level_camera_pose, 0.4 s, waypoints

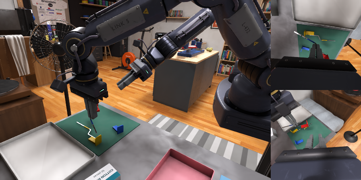R -47 223 571, -75 63 -20, -26 0 97, 18. L -126 272 433, 3 99 13, -83 -5 56, 2. Camera 356, 2 39 92, 100 -4 0
R488556393425563480474500597018 L468568358503599513417495556002

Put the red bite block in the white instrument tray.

L452571342499599515401497510000
